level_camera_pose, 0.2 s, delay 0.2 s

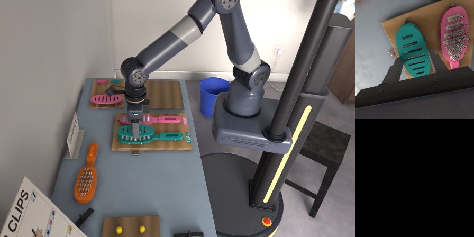R -95 658 738, 0 100 0, -9 0 100, 58. Base. Camera 717, 5 63 77, 100 -8 0
R476664435500600500491500600058 B500500500

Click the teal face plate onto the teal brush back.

R476665435500600500491500600048
